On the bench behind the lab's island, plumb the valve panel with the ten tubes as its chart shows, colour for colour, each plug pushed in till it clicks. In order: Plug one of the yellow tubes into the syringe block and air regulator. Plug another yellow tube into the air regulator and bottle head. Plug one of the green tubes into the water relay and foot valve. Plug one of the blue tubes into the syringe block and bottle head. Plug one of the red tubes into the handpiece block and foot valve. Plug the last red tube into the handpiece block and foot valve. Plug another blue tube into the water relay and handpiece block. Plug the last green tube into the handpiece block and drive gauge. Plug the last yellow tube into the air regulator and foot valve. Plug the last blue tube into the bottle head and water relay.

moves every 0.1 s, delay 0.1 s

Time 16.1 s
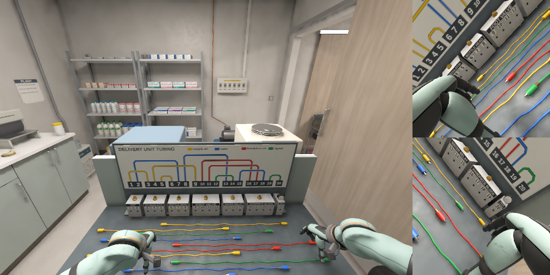C521 R594635346500600500484500599061t513490603i513589604m506537563e630572259 L451635337500600499504499400061t513510603i513411604m506463563e394601267 E498520

B551508494
B544507495
L500497496501500500500 B535505496
L500497496 B525504497
B513502499
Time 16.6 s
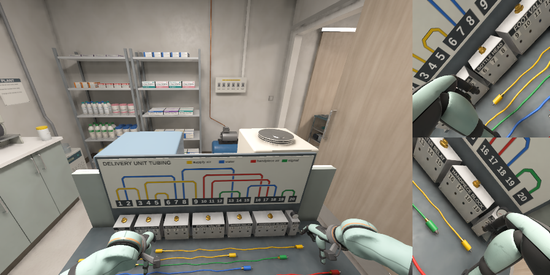C521 R595635345500600500484500599061t513490603i513589604m506537563e631571256 L451635336500600500504500400061t513510603i513411604m506463563e394601264 E498520

hold
hold
hold
hold
hold
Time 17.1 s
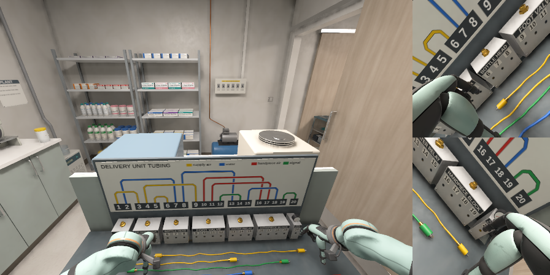C521 R594634346500600500484500599061t513490603i513589604m506537563e630572259 L451634337500600500504500400061t513510603i513411604m506463563e394601267 E498520

hold
hold
hold
hold
hold
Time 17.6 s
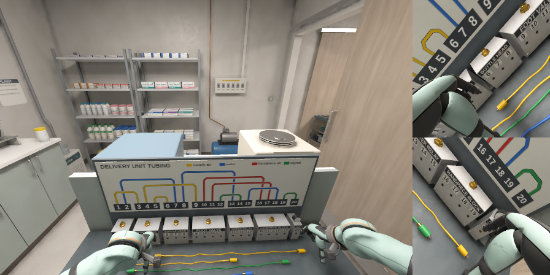C521 R594634346500600500484500599061t513490603i513589604m506537563e630572258 L451635337500600500504500400061t513510603i513411604m506463563e394601266 E498520

E501507
E504528
E507553
E509567
E508559
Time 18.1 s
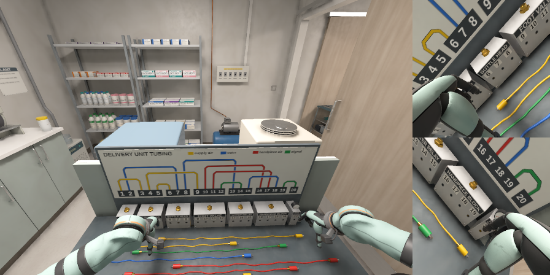C526 R596632346500600500486500599061t513490603i513589604m506537563e630570258 L452633339500600500503500400061t513510603i513411604m506463563e394599269 E498526

hold
hold
hold
hold
hold
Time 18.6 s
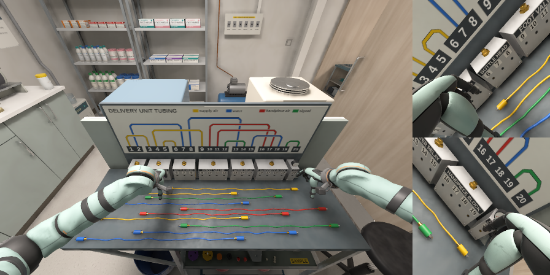C538 R599629346500600500489500599061t513490603i513589604m506537563e631566258 L455629343500600500500500400061t513510603i513411604m506463563e395596276 E500538

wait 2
Rt500505501i500496501 Lt500495501i500504501
Rt500509500i500491499 Lt500491500i499509499
Rt500511496i500488495 Lt500489496i500512495
Rt500513489i500486487 Lt500487489i500514487
Rt500512487i500489488 Lt500488487i500511488
Rt500511490i500490492 Lt500489490i500510492
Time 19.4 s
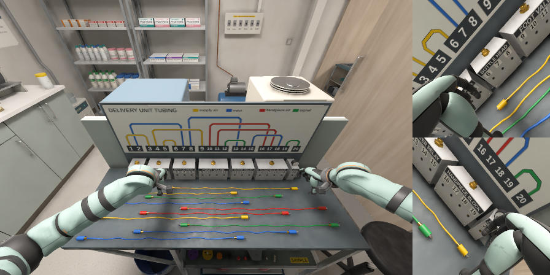C538 R599629346500600500489500599037t513504598i513572597m506537563e631566257 L455629344500600500500500400037t513496598i513428597m506463563e396596276 E500538

Rt501511495i501490497 Lt501489495i501510497
Rt501510498i501490499 Lt501490498i501510499
Rt501512499i501488500 Lt501488499i501512500
Ri501495500 Li501505500
Ri500495500 Li501505500
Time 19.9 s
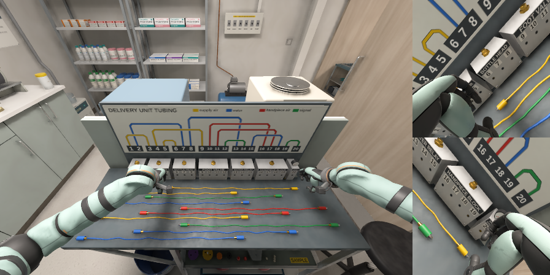C538 R599629346500600500489500599014t514520591i514557592m506537563e631566258 L455629344500600500500500400014t514480591i514443592m506463563e396596276 E500538

Rt500504500i500497500 Lt500496500i500503500
Rt500498499i501493498m500500499 Lt500502499i501507498m500500499
Rt500496500i500499500m499500500 Lt500504500i500501500m499500500
Rt500501500 Lt500499500
Rt501507498i501494498m500500499 Lt501493498i501506498m500500499
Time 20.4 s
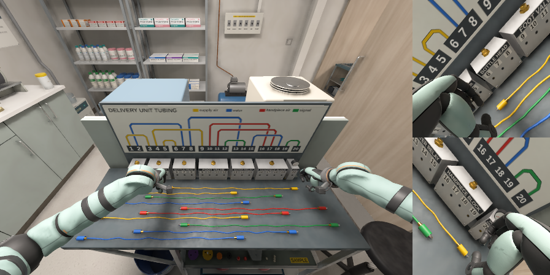C538 R599629346500600500489500599009t514522590i515552591m505537562e631566258 L455629344500600500500500400009t514478590i515448591m505463562e396596276 E500538

Rt500501500i500501500m500499500 Lt500499500i500499500m501500500
Rt500501500i500499500 Lt500499500i500501500
Ri499504501m500500501 Li499496501m500500501
hold
hold
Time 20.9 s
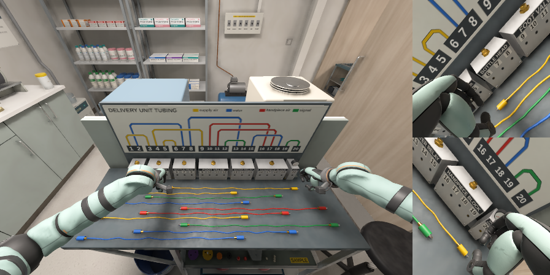C538 R599629346500600500489500599006t514526590i515552591m505536562e631566257 L455629344500600500500500400006t514474590i515448591m506463562e396596276 E500538

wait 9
R500501501 L500501501
R501505505500502500500 L500506505
R503511510500503500500 L500511510
R505518515500504500500 L500517516
R505519516500505499500 L501519517
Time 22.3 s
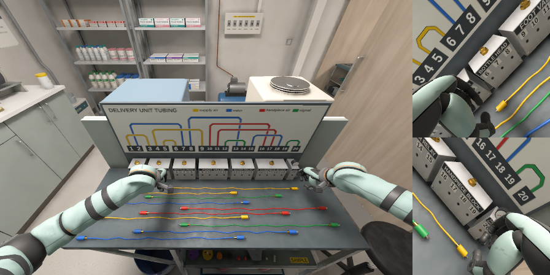C538 R600632349500600500491500600006t514526590i515553591m505537563e630569260 L455632346500600500500500400006t514474590i515447591m505463562e397596277 E500538

R504514513501504499500 L501515514
R502509507501502500500 L500509508
R500503502
hold
hold
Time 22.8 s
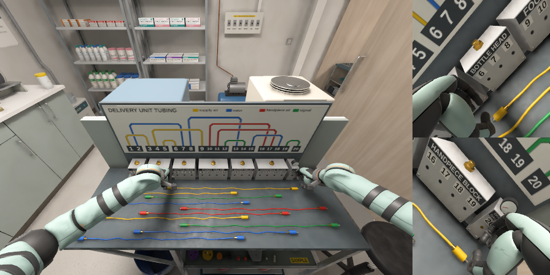C538 R602640355500600500496500600006t514526590i515553591m505537563e626576263 L456639352500600500500500400006t514474590i515447591m505463562e400597278 E500538

hold
hold
R496503500 L503504500501501500500
R492509500 L506510501503501500500
R489514500 L509515503504501500500
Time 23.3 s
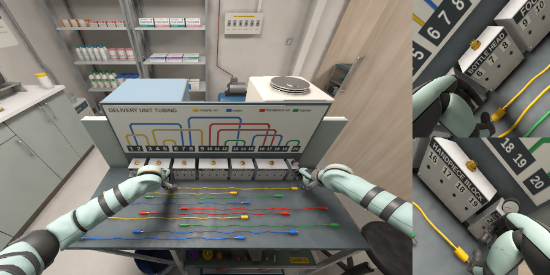C538 R601641355500600500497500600006t514526590i515553591m505537563e625577264 L457641353500600501499501400006t514474590i515447591m505463562e401598279 E500538

R488517500 L511519503504501500500
R491518500i500500501 L508519502503501500500
R494517500 L504517502502500500500
R497514501 L501514502
R499510500 L500511501i500499501
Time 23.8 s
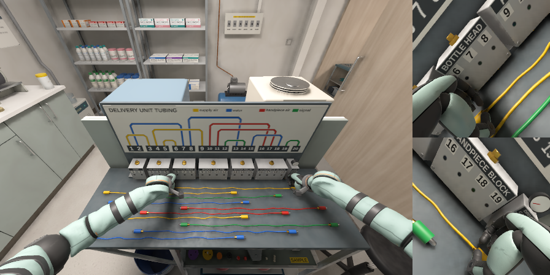C538 R597651356500600500497500600006t514526590i515553592m505537563e621584266 L461651355499600507498507400005t514474590i515448591m505463562e406602278 E500538

R499504500i500501500 L499506501500500500500
Li499498501
hold
Li499497500
Rt500502500i500497499 Lt500497500i500502500
Rt500505500i500495499 Lt500495500i500505500
Ri500495500
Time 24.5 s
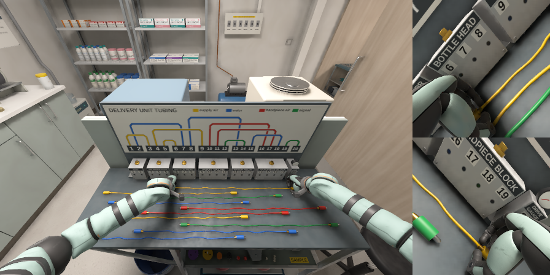C538 R597653356500600500497500600006t514526590i515552592m505537563e620586266 L461653355500600508498508400005t514474590i515449592m505463562e407603277 E500538

Ri500495500 Li501505500
Rt500502500i500495500 Lt501497501i501505500
Rt500502500i501495499 Li501505499
Rt500499499i500499499 Lt500500499i500502499
Rt501503498i501496498m500500498 Lt501496498i501505498m500500498
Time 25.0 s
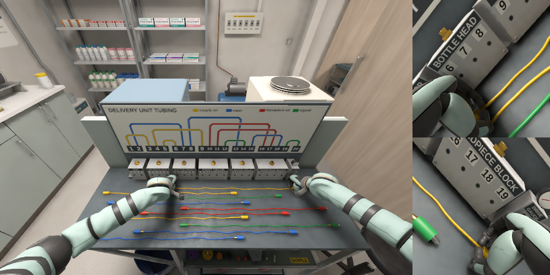C538 R597653355500600500497500600000t514530591i516546592m505536562e620586265 L461653355499600507498507400000t514470591i516455592m505463562e407603277 E500538

Rt501505497i501495497m500500497 Lt501494497i501506496m500500497
Rt501505498
Rm500500497 Lm500500497
Rm500500497 Lm500500497
R499497499 L499497499
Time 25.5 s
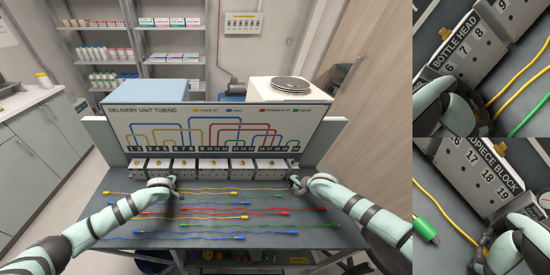C538 R597653355500600500497500600000t515531590i516545591m505537559e620586265 L461653355499600507498507400000t515469590i516456592m505463559e407603277 E500538

R497490498m500500497 L501490498m500500497
R494481497500499500500t501505498i501495497 L502481497500501499500e495494504
R489471496500494500500m500500497 L497471495499506500500
R483464496500489500500 L490463494498511500500m500500498
R479462496500486500500 L484462494496514500500
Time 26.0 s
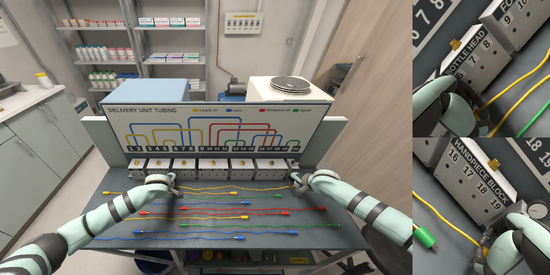C538 R594646354500600500493500600000t515531590i516545591m505537555e622582265 L461646354500600506494506400000t515469590i516456592m505463556e403600278 E500538

R478465496499485500500m500501498 L481465495496515501500
R483472497499487500500 L484472496497513500500m500499498
R488480498500491500500 L490480497497509500500
R494490498500495500500 L495489498
R499496499
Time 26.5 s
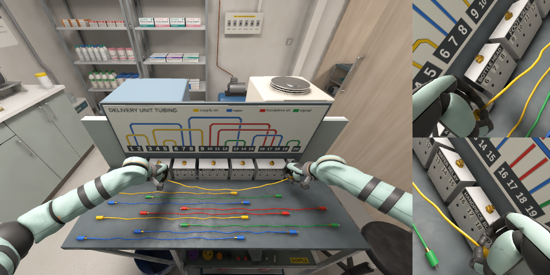C538 R585630353501600500470500595000t515531590i516545591m505538553e627572267 L454630351500600501471501404000t515469590i516456592m506462553e391587279 E500538

hold
hold
L499498499
hold
hold
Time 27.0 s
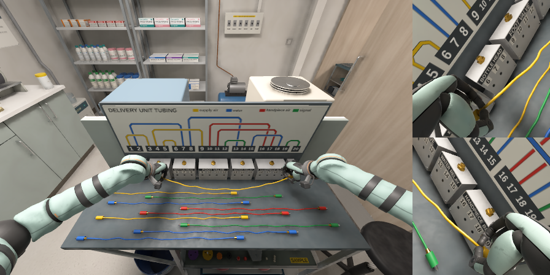C538 R585629353501600500468500595000t515531590i516545591m505538553e626571267 L453629351500600500471500404000t515469590i516456592m506462553e390587279 E500538

R499499499 L500499499500501500500
hold
hold
L499498499
hold
R500498496 L499498496
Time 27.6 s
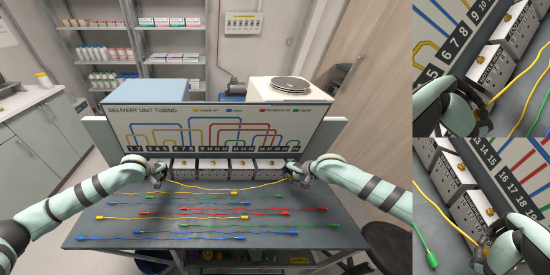C538 R585629353501600500468500595000t515531590i516545591m505538553e626572267 L453629351500600500470500405000t515469590i516456592m506462553e390586279 E500538

R500498492 L500499492
R499498491 L500499491
hold
hold
hold
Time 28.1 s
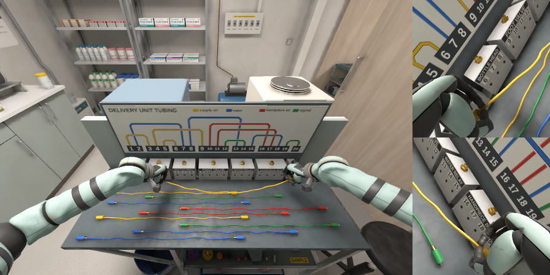C538 R585629350501600500468500595000t515531590i516545591m505538553e627571266 L453629349500600500470500405000t515469590i516456592m506462553e389587278 E500538

hold
hold
B500503500
R500498498 B500513500
B500526500
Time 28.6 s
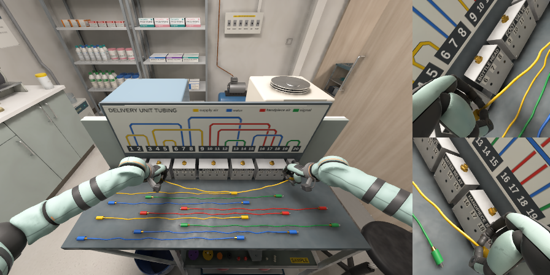C538 R584629350500600500468500595000t515531590i516545591m505538553e627571265 L453629349499600500470500405000t515469590i516456592m506462553e389587278 E500538

B499538500
B499548500
B499555500
B499559500
B499560499
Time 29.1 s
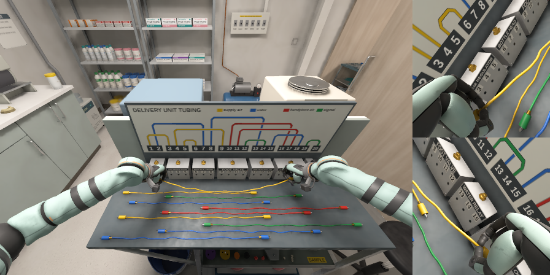C538 R584629350501600500468500595000t515531590i516545591m505538553e631571266 L453629349500600500470500405000t515469590i516456592m506462553e392586278 E500538

B499558499
B499552500
B499544500
B500533500
R504500499500500501500 B500520500
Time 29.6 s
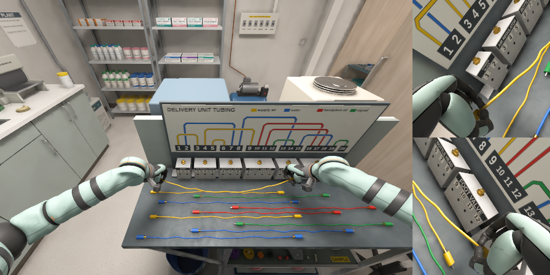C538 R585629350501600500468501595000t515531590i516545591m505538553e631571265 L454629349500600500470500405000t515469590i516456592m506462553e393587278 E500538

B500508500
hold
hold
hold
R496497499
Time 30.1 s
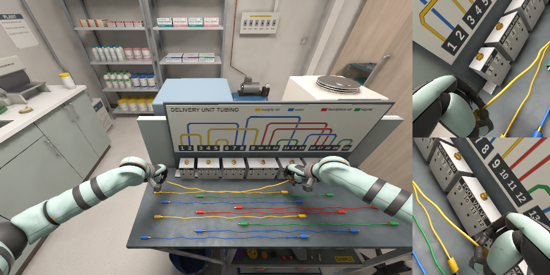C538 R584630350500600500468500595000t515531590i516545591m505538553e626571265 L453629349499600500470500405000t515469590i516456592m506462553e388587278 E500538

hold
hold
hold
hold
hold
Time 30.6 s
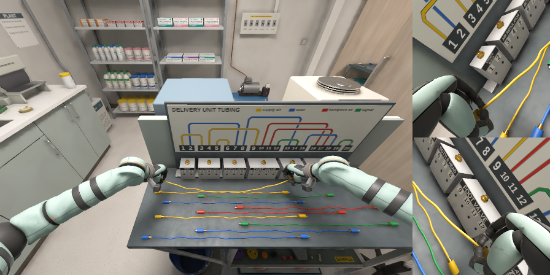C538 R585629350500600500468500595000t515531590i516545591m505538553e628571265 L454629349500600500470500405000t515469590i516456592m506462553e390587278 E500538

hold
hold
R494499499500497500500 L500500499500503500500
R488500499500494500500 L503500500500507500500
R481501500500489500500 L506501500500512500500
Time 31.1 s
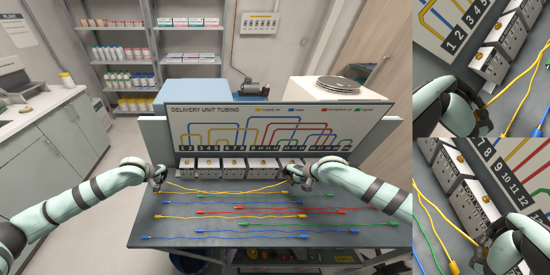C538 R583629350500600500465500594000t515531590i516545591m505538553e627571266 L454630349499600500466500406000t515469590i516456592m506462553e389587278 E500538

R475502500500486500500 L508503500500516500500
R472502500500484500500 L510503500500517499500
R471503500500483500500 L510502500500518499500
R471503500500484500500 L509503500500518500500
R471503500500484500500 L509502500500518500500
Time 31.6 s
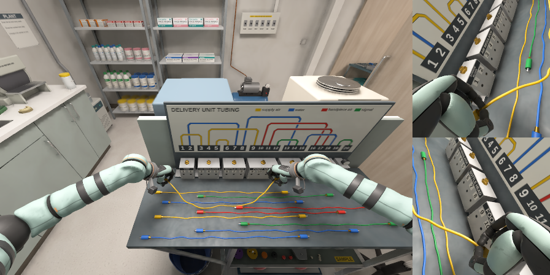C538 R569632351501600500440501580000t515531590i516545591m505538553e623574272 L459632349500600500439500421000t515469590i516456592m506462553e390584281 E500538

R471503500500483501500 L510502499500518499500
R471503500500483501500 L510502500500518499500
R471502500501484500500 L510503500500518500500
R472503499500484500500 L510503500500518500500
R471503499500483501500 L510503500500518500500
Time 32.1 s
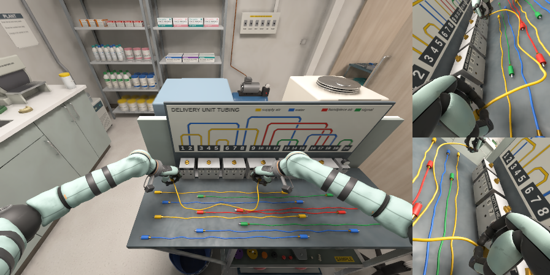C538 R553634351500600500418500557000t515531590i516545591m505538553e616579280 L465634350500600500416500447000t515469590i516456592m506462553e393583286 E500538

R471502500500483500500 L509502500501518500500
R471503500500484500500 L509502500500518500500
R471503500500484500500 L510502500500518500500
R472502500500484500500 L510503500500517500500
R475502500500485500500 L509505501500516499500
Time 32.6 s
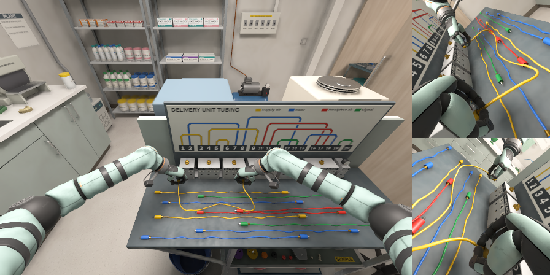C538 R537637351500600499404500528000t515531590i516545591m505538553e605583289 L470636350500600500402500479000t515469590i516456592m506462553e400583292 E500538

R480502499501489500500 L506510504500511500500
R486500499501493501500 L503513507501506500500
R494499499500496500500 L501508505
R499498499500499500500
hold
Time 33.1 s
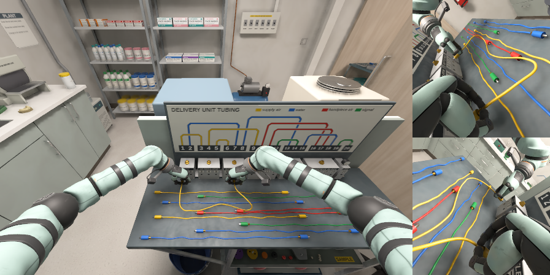C538 R529638351500600500401500512000t515531590i516545591m505538553e597584294 L473642353501600500400501493000t515469590i516456592m506462553e408586295 E500538

hold
L501500500500500501500
L501501502
L500500503
L499499503
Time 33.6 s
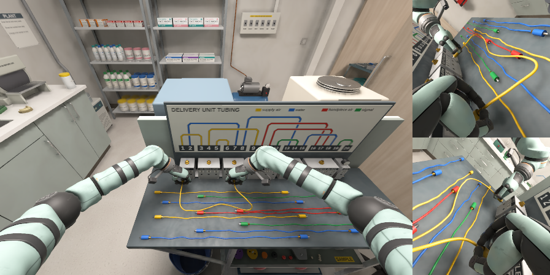C538 R529638351500600500401500512000t515531590i516545591m505538553e597584294 L473642354500600500400500494000t515469590i516456592m506462553e409586296 E500538

L500498502
L500498502
L500499503
L500499503
L500499504
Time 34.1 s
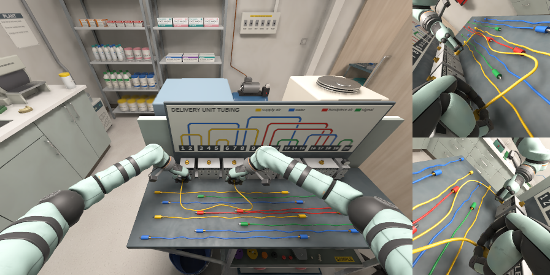C538 R529638351500600500401500512000t515531590i516545591m505538553e597584295 L473642356500600500400500493000t515469590i516456591m506462553e411585297 E500538

R499499499 L500499505
L500499508
L499499510
L499499511
L499499512
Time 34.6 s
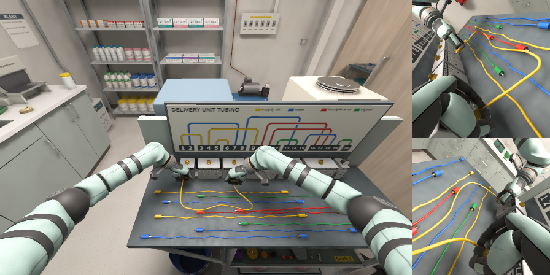C538 R529638352500600500401500512000t515531590i516545591m505538553e597585296 L473643360500600500400500494000t517470591i516456591m506462553e414585299 E500538

hold
hold
hold
hold
L499498503
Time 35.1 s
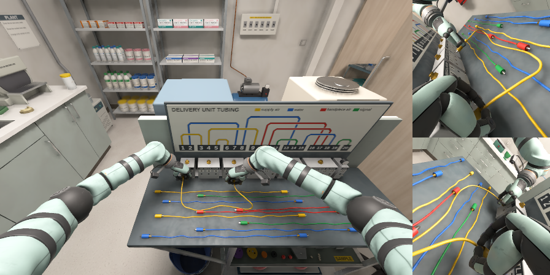C538 R529638352500600500401500512000t515531590i516545591m505538553e597585296 L473643361500600501400500494000t517470591i516456591m506462553e415585301 E500538

R500500502 L499498500
L499498499
hold
hold
hold
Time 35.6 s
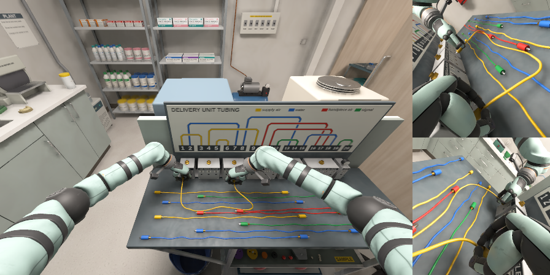C538 R529638352500600500401500512000t515531590i516545591m505538553e597585295 L473643359500600500400500494000t516470591i516456591m506462553e414585299 E500538

L499499498t499494497i501505498
L500499496t499496498i500502499m500501502
Lt499501499i499496500m500502506
R498498499 L499497497t500504500i499492500m500501506
R492497498500499500500 L498490496t500504500i499492500
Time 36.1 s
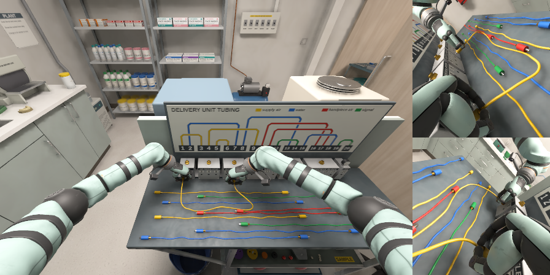C538 R529638351500600500401500513000t515531590i516545591m505538553e597585294 L473643358500600500400500493000t515470590i516454591m506464556e413585298 E500538

R483495498 L495483494m500500502
R470494499500498500500 L479483492500498500500m500500504
R459495499500497500500 L463487491500497500500
R453496499500497499500 L454493491499497499500
R452498498501497500500 L452497490499497499500
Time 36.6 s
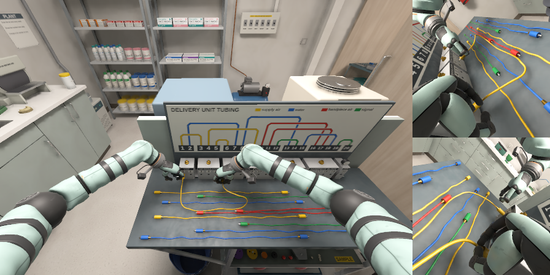C538 R513636351500600499400500509000t515531590i516545591m505538553e589585299 L461636355500600500400500490006t515474590i515447592m506464562e403583294 E500538

R454502499501497500500 L453500490500497500500i500501500
R459505501500497500500 L457502491500497501500
R474509503 L467503493
R490511505 L479502495500498500500
R499507504 L490500497
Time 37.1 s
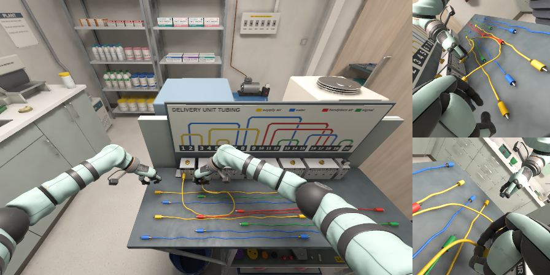C538 R494640352501600499400501504000t515531590i516545591m505538553e571586305 L439638350500600500401500485006t515474590i515447592m506464562e391581283 E500538

hold
hold
R501498499501500500500
hold
hold
